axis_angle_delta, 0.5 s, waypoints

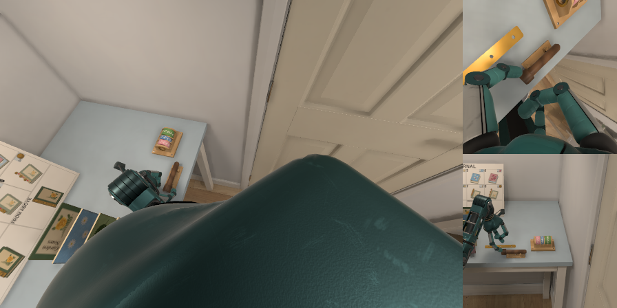R 401 -54 73, 12 -50 -85, -55 -75 36, 55, tips 0 -41 146, -19 -11 99, -39 22 152. Base. Camera 74 -46 728, 32 -33 -89, -72 -69 0

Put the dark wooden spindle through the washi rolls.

position: -0.1 0.1 -4.2; gripper: 5.5; thumb: 0.0 0.0 0.0; index: 0.0 0.0 0.0; middle: 0.0 0.0 0.0
